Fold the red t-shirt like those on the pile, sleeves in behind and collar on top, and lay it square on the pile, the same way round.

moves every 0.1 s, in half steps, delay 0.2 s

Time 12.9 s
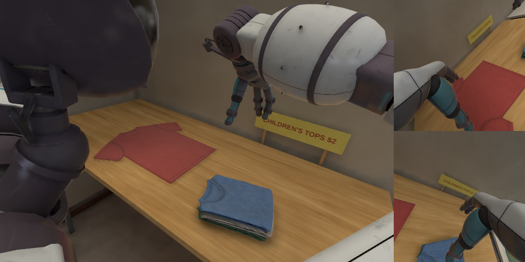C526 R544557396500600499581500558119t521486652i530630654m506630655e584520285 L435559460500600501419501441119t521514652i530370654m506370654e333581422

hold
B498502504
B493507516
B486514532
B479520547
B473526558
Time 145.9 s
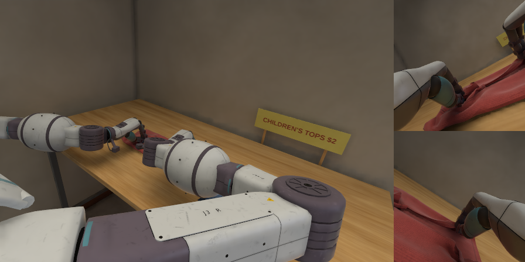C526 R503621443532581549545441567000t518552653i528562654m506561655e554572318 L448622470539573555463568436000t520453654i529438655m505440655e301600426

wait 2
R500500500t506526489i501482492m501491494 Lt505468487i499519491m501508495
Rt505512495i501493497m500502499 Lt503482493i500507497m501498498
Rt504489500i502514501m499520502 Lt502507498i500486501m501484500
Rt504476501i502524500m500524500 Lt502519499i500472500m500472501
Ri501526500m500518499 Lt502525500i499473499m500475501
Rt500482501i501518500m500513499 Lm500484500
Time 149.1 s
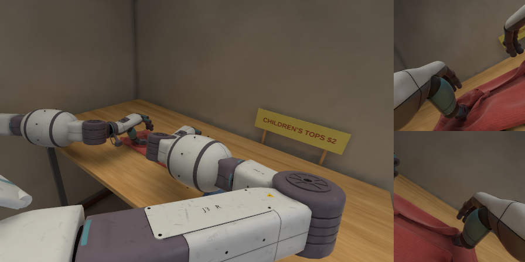C526 R505618447532581549545441568045t521526653i530591655m506591655e554570319 L450618473539574555463567436052t521481654i530409655m506409654e303599428

R490478485 L490476485t500496500
R488474483 L486476481t501496500
R488470483e502482498 L484472479
R486468481e502478498 L484470478t501498500
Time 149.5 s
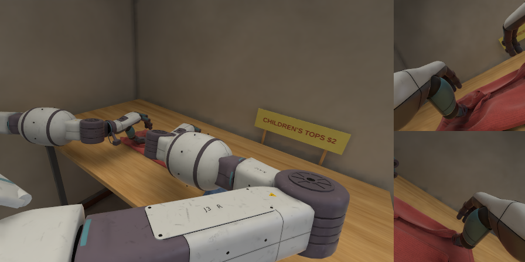C526 R504614445532581549545441567045t521526653i530591655m506591655e555568318 L449615471539573555463568436049t520478653i530409655m506409654e301597428

R488468481e502482496 L486472477
R493482487e500492498 L491482487
R498494496e500496500
hold
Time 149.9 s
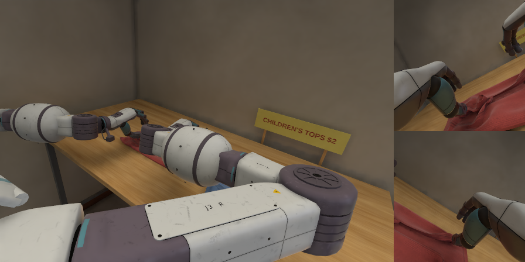C526 R501608441532581549545441567045t521526653i530591655m506591655e555564317 L445608466539573556463568437046t521475653i530409655m506409654e298594427

hold
hold
hold
R500498496498498502500 L502496502496504502500
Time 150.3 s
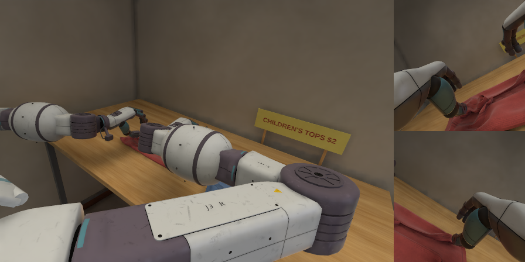C526 R501607440532581549545441568045t521526653i530591655m506591655e555564317 L445608466539573555463568436046t521475653i530409655m506409654e298594427

R499496494494494505500 L504494504492506505500
R501492490491490507500 L505490506489510509500
R503490488487488507500 L507488507487512511500
R501488486485486508500 L507482509485514512500
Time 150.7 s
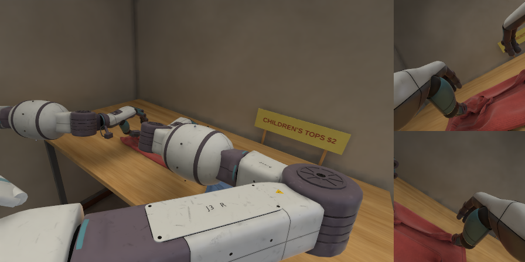C526 R501607440530582548544443569045t521526653i530591655m506591655e556563316 L445607466539575553461566436045t521475653i530409655m506409654e298592428

R500488484483484508500 L507482509483516514500e497452510
R500486482483484510500 L507480509481518516500e501446512
R500486482481482510500 L509480509482518518500e507450513
R500484484479482508500 L511480511482518518500e516452515
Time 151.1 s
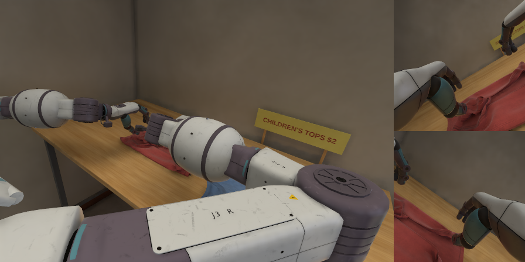C526 R501605437521589541540454579045t521526653i530591655m506591655e558559309 L447605467536584541448554434045t521475653i530409655m506409654e298584429

R500484484479482508500 L511480511482518518500
R500486484481482508500 L511480511484518520500
R499488486483484508500 L511482509486518518500
R501488488482486506500 L511484507488516517500
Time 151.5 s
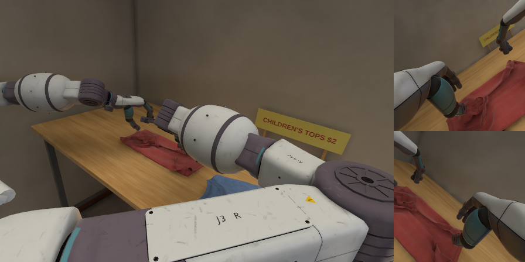C526 R500602432511595529531469590045t521526653i530591655m506591655e560553303 L449601469528593525433538436045t521475653i530409655m506409654e300574433

R501490488484488504500 L509486507489514515500
R499492490488490503500 L507488505491510513500
R499494494490492503500e500484496 L504492504493508509500e513490507
Le506490503
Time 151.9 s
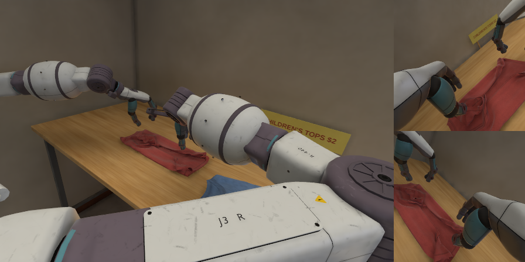C526 R500600429504598518522481596045t521526653i530591655m506591655e560549300 L451598470518597513422523442045t521475653i530409655m506409654e306567436

R498498498 L500498502
hold
hold
R502502500498492500500t500501500i500499500m500499500 L510500501500504502500t500499500i500501500m500501500
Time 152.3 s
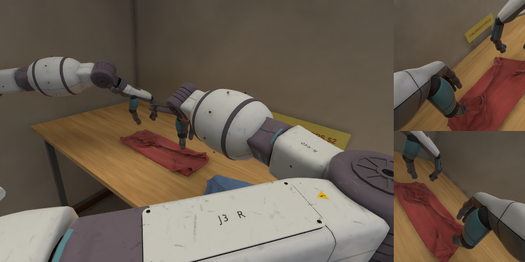C526 R499599428502599514519486597045t521526653i530591655m506591655e560547300 L451597470515598510419518444045t521475653i530409655m506409654e308565437

R502504498498486500500 L520500504498510504500t500496500i500503500
R502506496498482500500 L527502505498512504500t500499500i500501500
R501508494496478500500 L531502505498514502500
R501508494496476500500 L534502503498516502500
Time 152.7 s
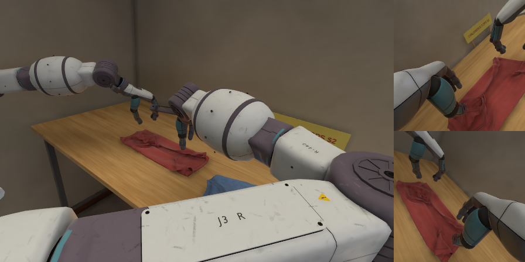C526 R499599427502599513514487598044t521526653i530590655m506590655e560547299 L453596470514599509417516447043t521474653i529410655m506410654e311565437

R503510494496474500500 L539502504498518504500
R501510492496470500500e503500488 L545502504497520506500e527500509
R501510492496470500500e501500492 L549504503497522506500
R501510494496468500500e501502494 L552504501499524506500
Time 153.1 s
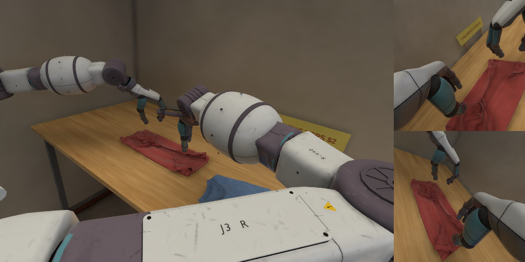C526 R499601426500599510496490599043t521526653i530590655m506590655e561549296 L460597471512599506411513457043t521474653i529410655m506410654e319565440

R501512494494468501500 L554504497498524504500
R503514492494468499500 L556506492498524504500
R501516492496468498500 L555510488498526504500
R501512494498470498500 L557508484500526504500
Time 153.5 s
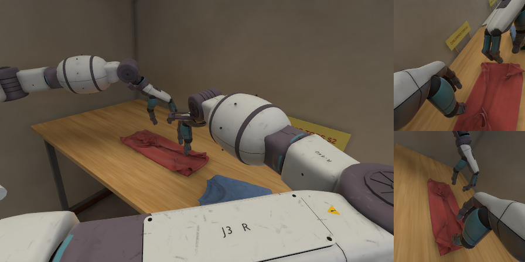C526 R499603424499600507472493596043t521526653i530590655m506590655e561549295 L471597471508600502404508473043t521474653i529410655m506410654e331564442

R499514494496472500500 L556508478500526504500
R499514494496472500500 L558510472500526504500
R501514494498472498500 L559512468500528504500e568504501
R502514496498474498500e499508510 L563514464500528502500e572504499
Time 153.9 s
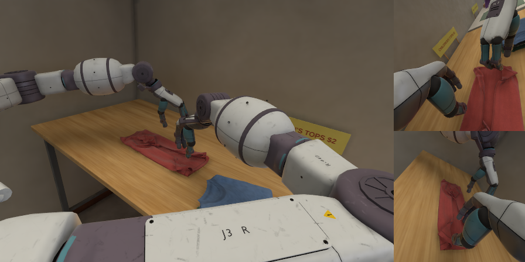C526 R499606422499600503451496587043t521526653i530590655m506590655e561552296 L483599467505600501400505492043t521474653i529410655m506410654e346566444

R502514496498476500500e497506512 L564516461500528502500e572510495
R500512496498478500500 L563518462500526502500e574510493
R500514496498480498500 L559520462500524502500e569512491
R502512498500484498500 L551520467500520502500e559512490
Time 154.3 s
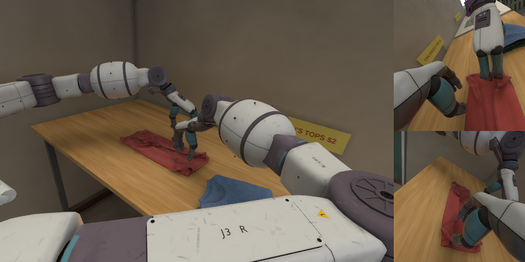C526 R499609421499600502435498576043t521526653i530590655m506590655e561554298 L496602460502600500401502514043t521474653i529410655m506410654e361568443

R500510498500488500500 L545520471500516500500e551510491
R500510498500492500500 L538516474500514500500
R500510500 L530516477500512500500
R500508500498498500500 L526516481500510500500
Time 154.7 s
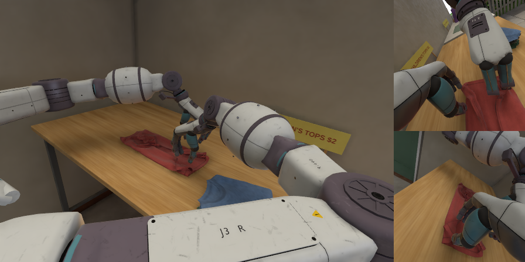C526 R500612420499600501426499567043t521526653i530590655m506590655e560556300 L507607452501600500404501529043t521474653i529410655m506410654e374570441

R500508500498496500500 L522516484500508500500
R500506502 L519514486500506500500
R500506500 L517514488500504500500
R498504500 L515512490500504500500
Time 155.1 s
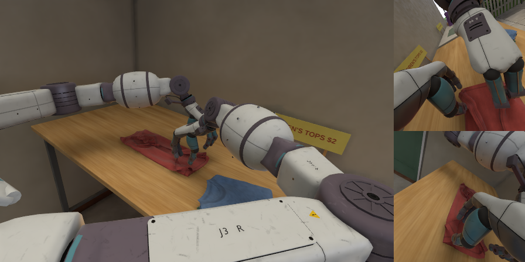C526 R500614420499600500423499564043t521526653i530590655m506590655e560558301 L513610448500600500407500536043t521474653i529410655m506410654e381572439

R500504500502498500500 L511510491
R500502500 L507508493500502498500
R500502500500500500500 L505508493
hold
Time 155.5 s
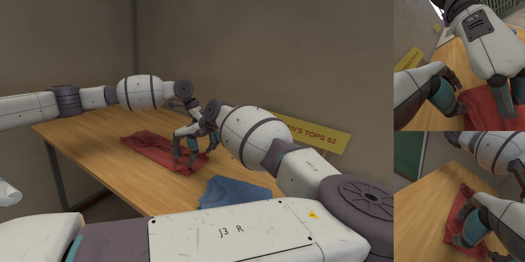C526 R500615420499600501423499564043t521526653i530590655m506590655e560558301 L516613446500600500408500539043t521474653i529410655m506410654e385574438

R500502500
hold
L500500500
hold
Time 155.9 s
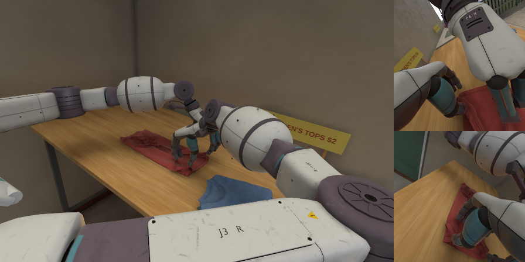C526 R500615420499600501423499564043t521526653i530590655m506590655e560558301 L517614445501600499408501540043t521474653i529410655m506410654e385575438

R500502498 L498502502
R498506498 L496506502
R498508498 L494508505
R498510498 L492510505500502500500
R498512498 L492510505
R498514498 L494512505
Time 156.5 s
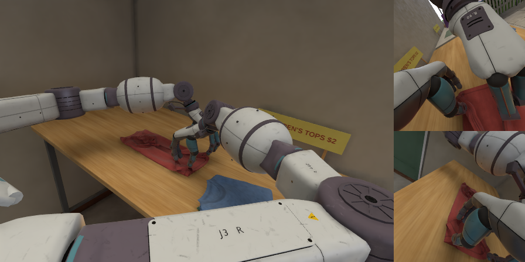C526 R499616420499600501423499564043t521526653i530590655m506590655e560559301 L516615445501600500408501540043t521474653i529410655m506410654e385575438

R500514498 L496514504
R500514498 L498516502e496502500
R500514500 L498518500
R500514500 L498516500
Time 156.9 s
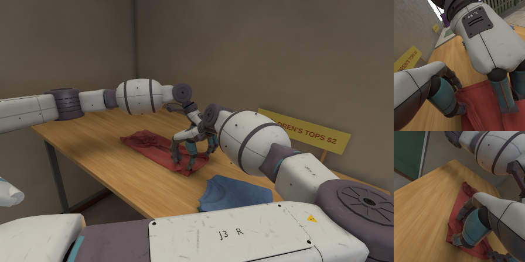C526 R499619420499600501423499564043t521526653i530590655m506590655e560560301 L515617446501600500409501540043t521474653i529410655m506410654e384577438

R500514500e500498500 L500516500
R500512500 L500512500
R500508500 L500510500
R500506500 L500508500
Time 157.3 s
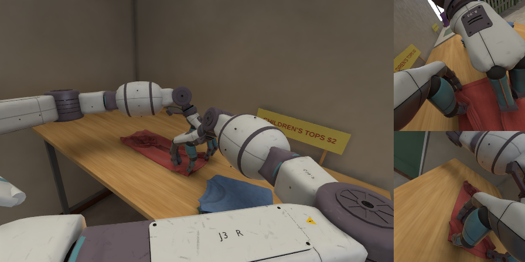C526 R499622420499600501423499564043t521526653i530590655m506590655e560561300 L515621446501600499409501540043t521474653i529410655m506410654e383578438

R500504500
L500502500
hold
hold
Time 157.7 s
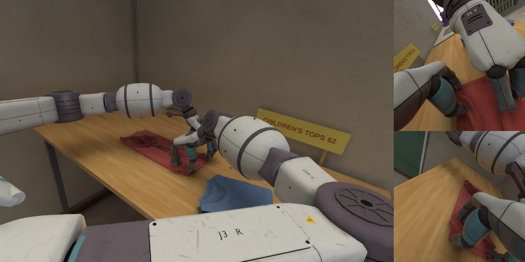C526 R499624420499600501423499564043t521526653i530590655m506590655e560561301 L515622446501600499409501540043t521474653i529410655m506410654e383579438

R500502500 L500502500
R500504500 L500504500
R500508500 L500508500
R500508500 L500508500
R500508500 L500508500
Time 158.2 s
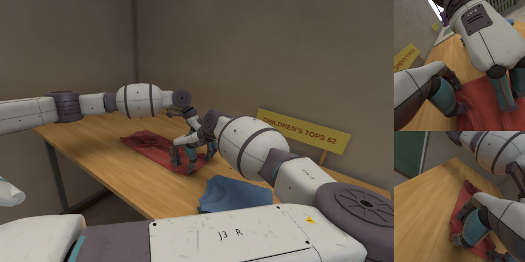C526 R499624420499600501423499564043t521526653i530590655m506590655e560561301 L515623446501600500409501540043t521474653i529410655m506410654e383579438

R500508500 L500510500
R500510502
hold
L502508500
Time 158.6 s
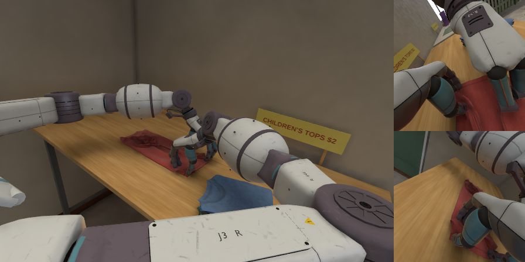C526 R499625419499600501423499564043t521526653i530590655m506590654e560562301 L515624446501600500409501540043t521474653i529410655m506410654e383580438

R502508500
L500510500
Lt501500500
Rm500501500
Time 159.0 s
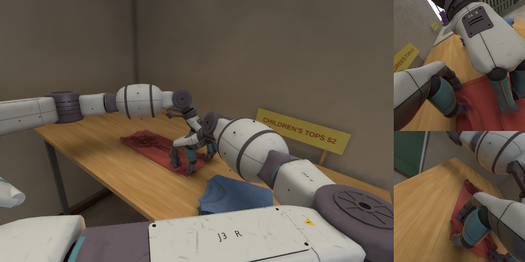C526 R499625420499600501423498564043t521526653i530589655m506589654e560562301 L515624446500600500409500540043t521474653i529410655m506410654e384580437

Rt500499500i499500500 Lt502501500
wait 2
R500508502t500504500i500497500m500498501 Lt501497500i500504500m500503500
R498508504t500505500i501495500m500496501 L496510502t501496500i500505500m500505500
R497508506t500505500 L494510503500500500500i500505500m500505500
R495508507t500505500i500495500m500495500 L494510505t501496500i500506500m500505500
R494510505500500500500t500504500i500495500m500495500 L494510505i500506500m500505500
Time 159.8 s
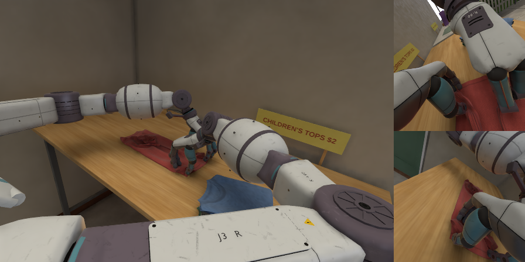C526 R498625420499600501423498564039t521529653i530587655m506588654e560562301 L515624446500600500409500541039t521472653i529413655m506412654e383580438

R496508504t500504500i500496500m500496500 L494510503t501498501i500506500m500505500
R496508504t500504500i500496500m500496500 L494510503t500498501i500506500m500505500
R496510504t500505500i500496500m500496500 L494510505t501498501i500506500m500505500
R496508504t500505500i500496501m500496501 L494510505t501497501i500506500m500505500
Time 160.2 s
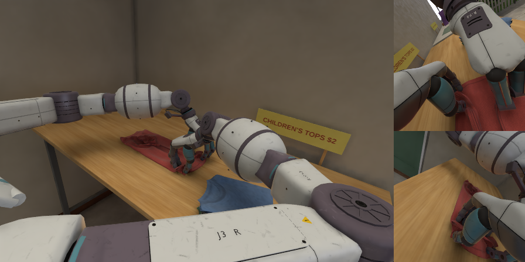C526 R497625421498600502423497564028t521533653i530581654m506581654e560563302 L513624447500600501409500541027t521467653i529420655m506419655e382580438

R496508504t500505500i500496501m500497501 L494510503t501497501i500506500m500505500
R496510504t500506500i500495500m500496501 L496512502t500496501i500507500m500505500
R496510504t500506500i500494500m500495501 L496512504t501495500i500507500m500505500
R498508504t500507499i500494499m500495500 L494512505t501494500i500508499m500506500
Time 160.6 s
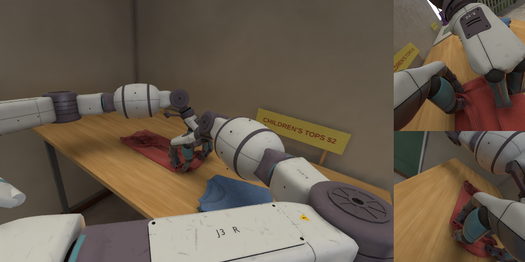C526 R496625422498600502423498564018t521537654i530575655m506576654e560563303 L512624447500600501409500541016t521462653i529427655m506425655e381580438

R498510504t500508499i500494500m500495500 Lt501494500i500508499m500506500
R498510502t500508499i500494500m500494500 L496510502t500494500i500507499m500506500
Rt500502499i500494500 L496512502t500499499m500507499
Ri500493499m500494500 L496512504i500504499m500508499
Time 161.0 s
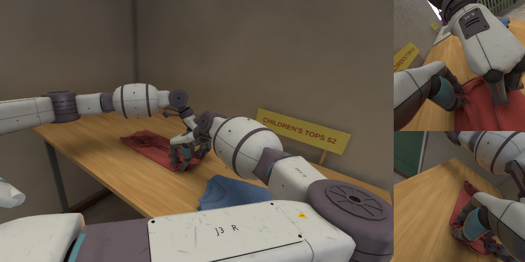C526 R495625423499600502423498564008t521541654i530569655m506570655e559563304 L511624448500600501409500541005t521457654i530433656m506430655e380580438

R500510500t501510498i500494498m500497499 Lt501491498i500508498m501504498
Rt502521494i499488495m500495497 Lt502480494i499514494m501505496
R502508500t503531489i499483492m500492495 Lt504470490i499521492m501508495
R502508500t504532487i499482491m501491495 Lt504468488i498523490m501510494
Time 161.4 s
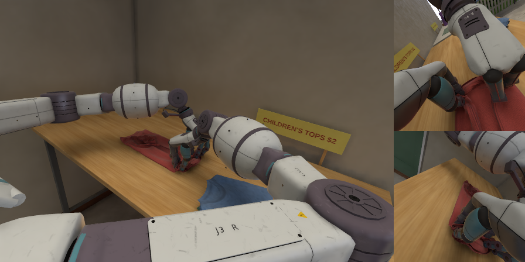C526 R495625423499600502423498564004t521541654i530565655m506566655e559563304 L511624448500600500409500541002t521457653i530435656m505435656e379580439

Rt504531488
Ri497483492
R500508500
hold
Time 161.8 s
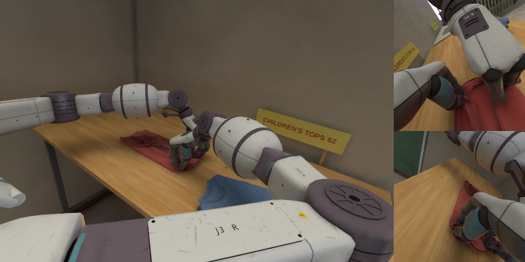C526 R495625423499600502423498564000t521545653i533563654m506566654e559563304 L511624448500600500409500540000t521455653i531435656m506435655e379580439

hold
hold
R500502502498500500500 L500504500
R500496502496500498500 L498498500498500500500
R498492502 L498494502
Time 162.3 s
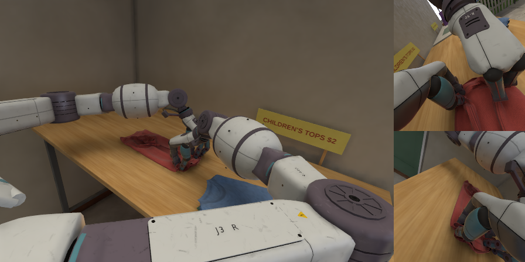C526 R495625423499600502423498564000t518545653i525564654m506566654e559563304 L511624448500600500409500540000t521454653i532436656m506434655e379580439

R496486504498500496500 L496488504498498498500
R494480505498500496500 L494480505498498496500
R492476505496500496500 L492478505496500496500
R490474505496500496500 L490478505
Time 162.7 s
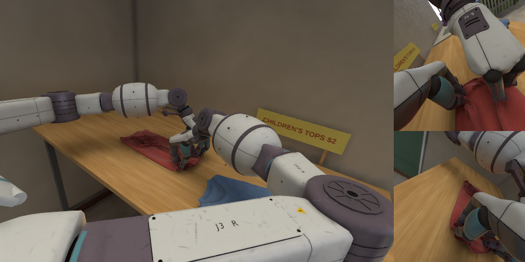C526 R495624423500600500423500564000t518546653i525564654m506566654e559561306 L510622449501600499408501540000t521454654i533436656m506435654e379580439

R489474507495498494500 L489476507498500496500
R487472509495498494500 L489472509498500496500
R483470512497500494500e490472525 L485470514496500496500
R479466514497500494500 L481468516495498494500
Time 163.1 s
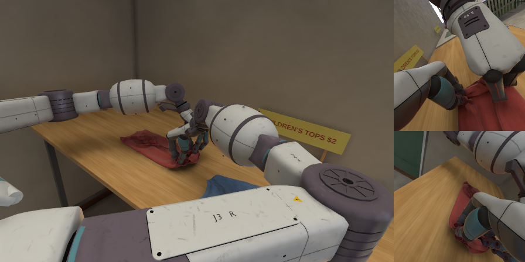C526 R493618424503600497423505563000t518546653i526564654m506566654e558558309 L508617450503600497408504540000t521454653i533436656m506435654e376579439

R476466517495500494500 L476466517495498494500e473490507
R470464521495500492500 L470464521495500494500e471488507
R464462524495500492500 L464462526495500494500
R458462526495500492500 L461462528495500492500
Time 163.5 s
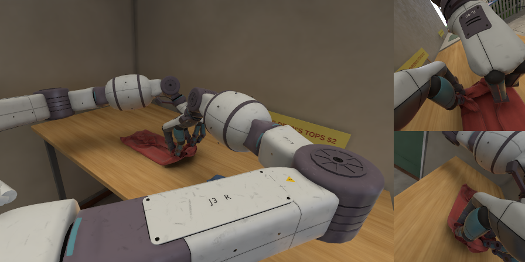C526 R489611427507600494423509563000t518546653i526564654m506566654e556553316 L505610452507600494408509539000t521454653i533436656m506435654e372578441

R455464529495500494500e471468553 L457464530495500492500
R453468531495500492500e467466556 L455468533493500493500
R453472531495500492500e464468558 L453472535493500493500
R451474533493500493500e460470560 L451474535493500493500
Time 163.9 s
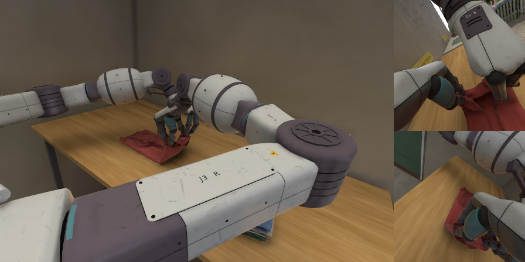C526 R481603433512599491424516563000t518546653i526564654m506566654e551546326 L496602458512599491409515539000t521454653i533436656m506435654e364577442

R447476535493500493500e456470561 L449478537493500493500
R445480536495500490500e452474563 L449482537493500493500
R445486536495500490500e450472559 L447486537495500492500
R447498533495500490500 L449498535495500492500
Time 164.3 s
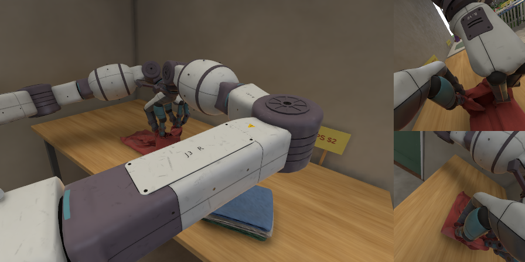C526 R471597440518597486425523562000t518546653i526564654m506566654e542539339 L486596466518597486410522538000t521454653i533436656m506435654e356578443

R449506533495500492500 L449508535493500493500
R449518533495500492500 L451518535493500493500e465518495
R451526531495500492500 L453526533495500492500e465520495
R453528529497500492500 L455528531495500492500e469522495
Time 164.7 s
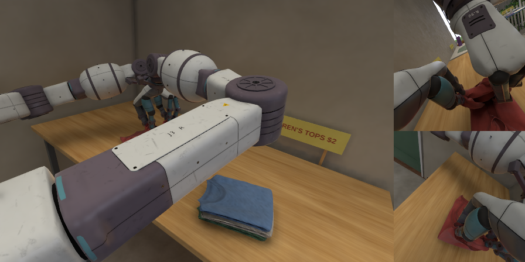C526 R460596447524595482426530561000t518546653i526564654m506566654e531535352 L476595473524596482412529537000t521454653i533436656m506435654e348581442

R456530526497500492500 L455532529495500494500e473524493
R460532526497498494500 L460530526495500494500e477522492
R464530524497498494500 L466530523495500494500e481520494
R468530519497500494500 L468532521495500494500
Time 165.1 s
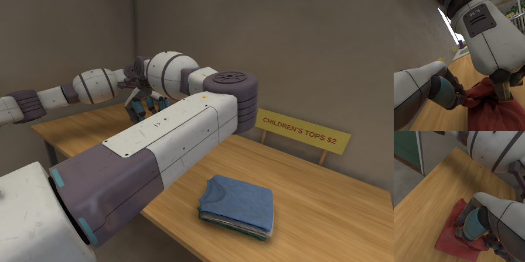C526 R450602453529593478428537559000t518546653i526564654m506566654e521536362 L466600480529593479413535536000t521454653i533436656m506435654e341585441

R470530519497500494500 L470530519
R472530517498500496500 L474530517498500496500
R475530515498500496500e470506521 L476528517496500496500
R479528514 L477530514
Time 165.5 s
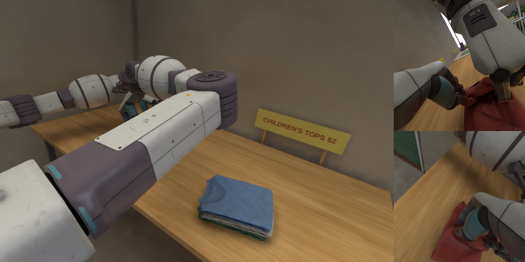C526 R443608458533591476430541558000t518546653i526564654m506566654e513538370 L459607485533592476415539535000t521454653i533436656m506435654e337590440

R479526512500500496500 L481526514498500498500
R483524510 L483524512500500496500
R485522510498500498500 L485522510
R489520507498500498500 L487520507498500498500
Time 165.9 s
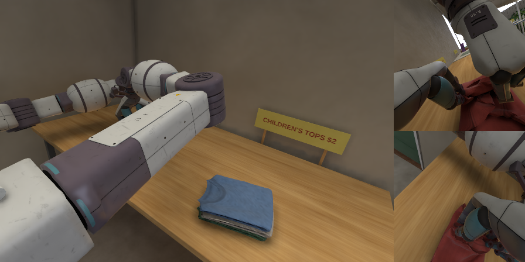C526 R438614461535590474431544558000t518546653i526564654m506566654e506540374 L454613488535590474416542534000t521454653i533436656m506435654e336593439

R490516505 L491516507
R494510503 L494510503
L498504500
R500500500
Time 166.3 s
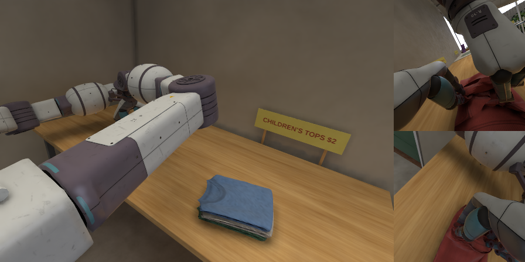C526 R435618463537589473431546557000t518546653i526564654m506566654e503543377 L451617490536589473417544533000t521453653i533436656m506435654e335596438

hold
hold
R498502502
R494502505
R493502507 L498502502
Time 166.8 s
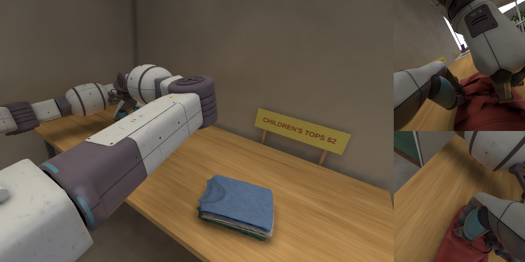C526 R435619463537589473431545557000t518546653i526564654m506566654e503543377 L451618490536589473417544533000t521453653i533436656m506435654e335596438

R491502507 L496504502500500498500
R489504507 L496504502
R487504509e485498508 L498504502
R487504509 L498502502
